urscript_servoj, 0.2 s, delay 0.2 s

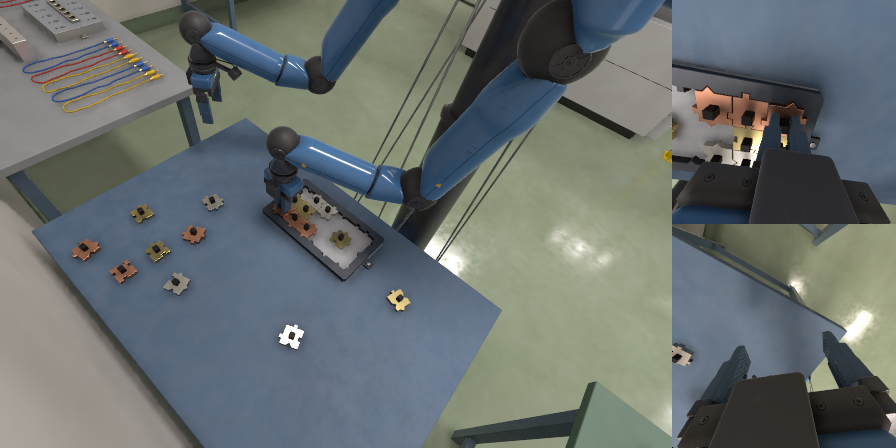R joints 20 19 95 0 -114 6, 512 -370 127, -1 0 -100, -44 -90 0, 94. L joints -37 9 93 0 -102 62, 410 -29 40, 0 0 -100, 42 -91 0, 13. Torso joints 762. Base. Camera 594 519 791, -32 -48 -81, -91 40 12
servoj([0.3444, 0.3374, 1.6512, 0.0020, -1.9944, 0.1106]) # right
rq_move(0) # right
servoj([-0.6385, 0.1539, 1.6297, 0.0009, -1.7817, 1.0775]) # left
rq_move(221) # left
set_torso([0.762])
set_base([0.000, 0.000, 0.0000])

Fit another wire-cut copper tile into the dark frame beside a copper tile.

servoj([-0.6429, 0.1491, 1.6199, -0.0043, -1.7635, 1.0807]) # left
rq_move(255) # left
set_base([0.000, 0.000, 0.0002])
